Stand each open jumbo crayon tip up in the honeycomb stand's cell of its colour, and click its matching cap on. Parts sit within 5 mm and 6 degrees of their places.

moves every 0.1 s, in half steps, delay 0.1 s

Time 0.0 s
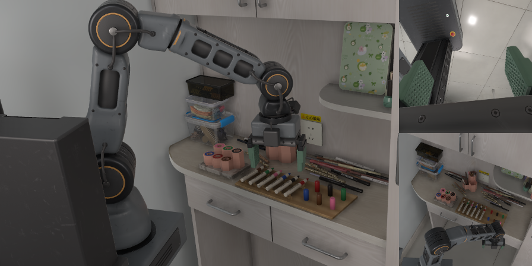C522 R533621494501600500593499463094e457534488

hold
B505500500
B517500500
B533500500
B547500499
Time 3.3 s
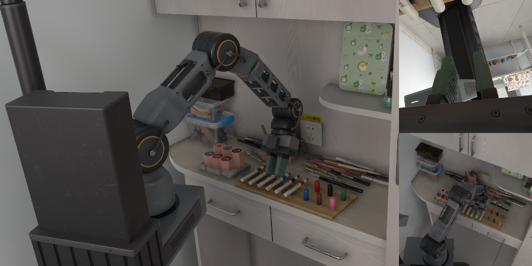C522 R539668571468580449573487433023e505567557

R532544559491506504500
R529530541496502501500
R518512521
R509504506
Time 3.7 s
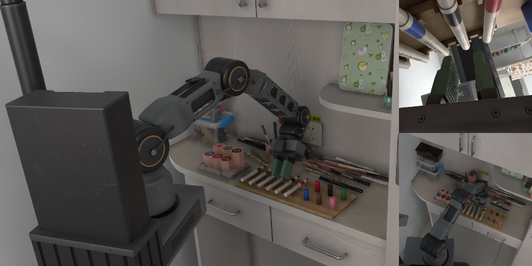C522 R545676583464576446571484431023e510587566

hold
hold
hold
hold
R513502514
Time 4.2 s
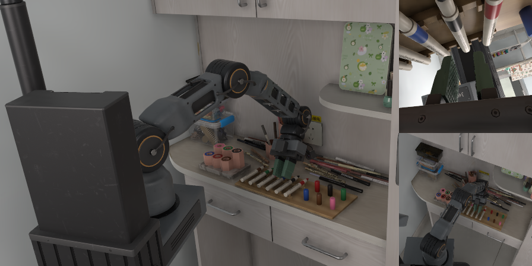C522 R545676583464576446571484431023e511589566

R528506527
R540516535
R540522535
R527528521
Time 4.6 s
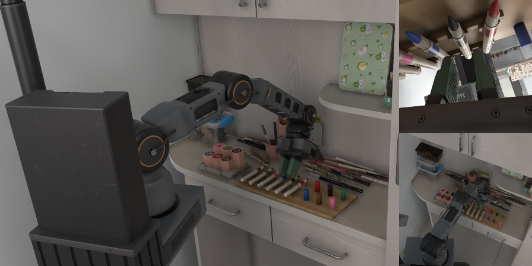C522 R551678588464576446571485431023e512597567

R514530507
R506520499
hold
R500500500
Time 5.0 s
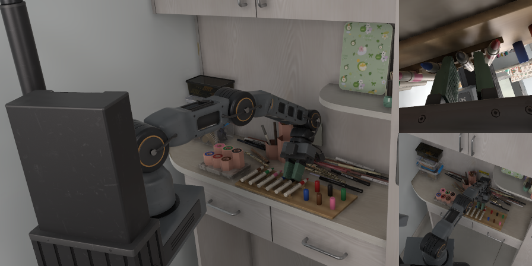C522 R554683590464576446571485431023e513610568

R498500500500502500477
hold
R500500500
hold
hold
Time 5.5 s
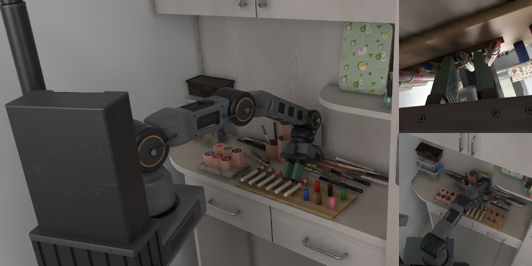C522 R554683590463576446570485430023e513610568

hold
hold
hold
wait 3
R492484502
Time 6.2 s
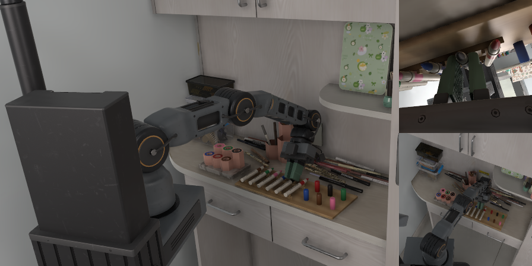C522 R554683590463576446570485430012e513610568

R483470505502500500500
R460462516507502495500
R440464524510506488500
R432464530517510480500
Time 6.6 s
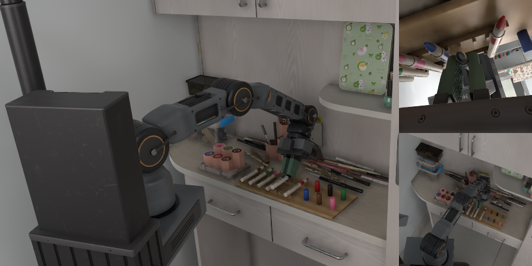C522 R550678592464578448569485430012e511600569

R437466531522514477500
R445466531524516477500
R449466532524514475500
R452464534524514475500
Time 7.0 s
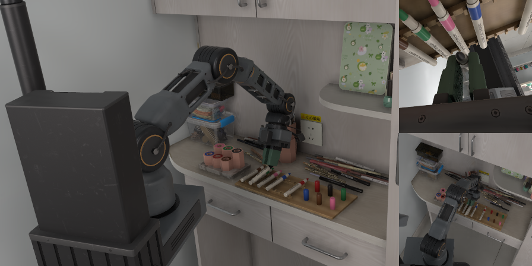C522 R537671598473589463560485422012e502577568

R454462534524514475500
R456460533524514475500
R458460535526514475500
R458460537526514475500
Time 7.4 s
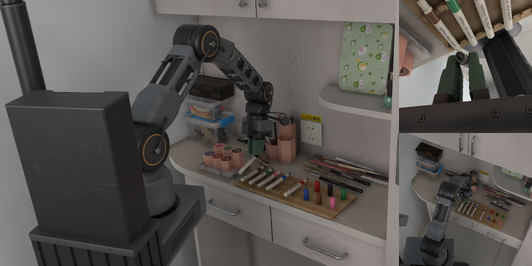C522 R527663605488597481550489414012e491561565

R458458537524516475500
R453454540522514475500
R447450541520512478500
R450454536515508485500
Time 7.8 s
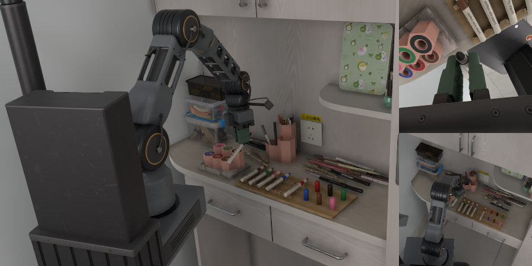C522 R518654613505600499539497408012e480550560

R461464528509504492500
R479480516
hold
hold
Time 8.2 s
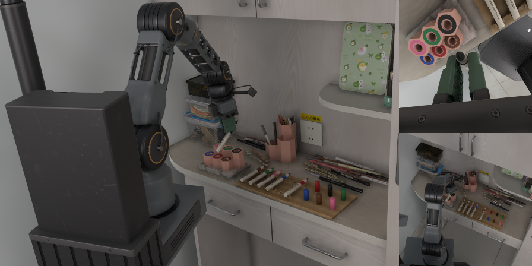C522 R509647619513599506535501406012e472545557

hold
R502500508502500491500
R503502516507500482500
R506502519509502472500
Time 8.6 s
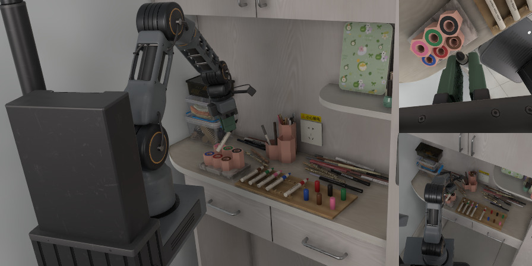C522 R510647620517598507535501406012e472545557

R507500517512502467500
R507500515513500465500
R507498515513498465500
R507498515513500465500
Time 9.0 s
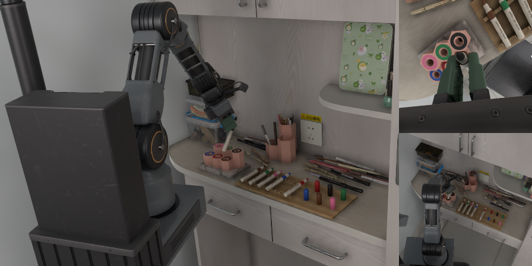C522 R511647623539591515535501406012e469545558

R505498515513500465500
R505500513513500465500
R507500515514500467500
R507504513512500469500
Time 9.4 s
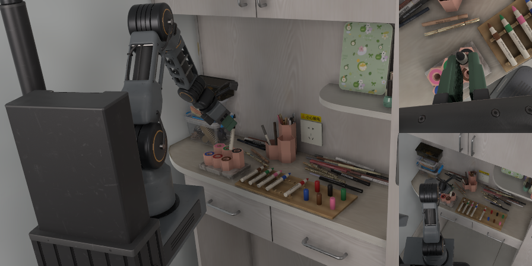C522 R512647626560577523535500406012e466546560

R504508511511500471500
R503518505507500482500
R500528502503500493500
R500544500
